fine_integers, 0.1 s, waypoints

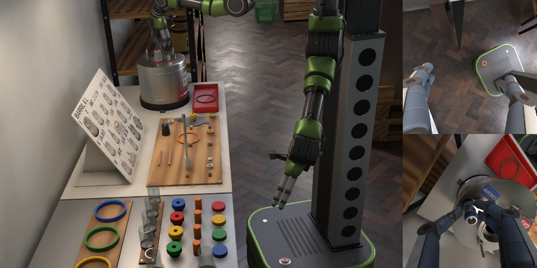R 502 -565 228, -4 6 -100, -56 83 7, 18, tips 0 -19 145, 12 16 146, -12 16 146. L 240 339 12, 21 -27 -94, -52 -84 12, 126, tips 0 75 145, 12 -74 147, -12 -74 147. Base. Camera 670 1498 868, -14 -87 -47, -98 19 -6
50237,-56546,22820,9100,-29793,-1088,1804,0,-1931,14502,1152,1579,14615,-1152,1586,14649,24001,33852,1223,28034,-7714,4124,12610,0,7518,14543,1152,-7409,14653,-1151,-7409,14653,0,0,0

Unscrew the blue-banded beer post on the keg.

50237,-56546,23220,10614,-29292,-1002,342,0,-799,14112,1151,898,14418,-1151,745,14350,23982,33852,1228,28023,-7709,4123,12610,0,7519,14543,1152,-7410,14652,-1151,-7410,14652,-26,-16,0
